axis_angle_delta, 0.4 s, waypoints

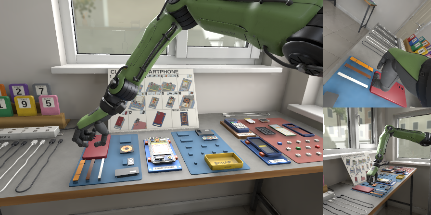R 511 -463 56, 3 -1 -100, 100 -6 3, 6, tips 17 32 107, 18 62 108, 6 43 74, -10 40 66. Base. Camera 383 94 375, -16 -93 -32, -99 17 2

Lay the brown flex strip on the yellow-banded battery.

position: 0.1 0.0 -1.9; rotation: 0.60 -0.44 0.67 1.1; gripper: 0.6; thumb: 0.0 0.0 0.0; index: 0.0 0.0 0.0; middle: 0.0 0.0 0.1; ring: 0.0 -0.1 0.0
base: 0.0 0.0 0.0
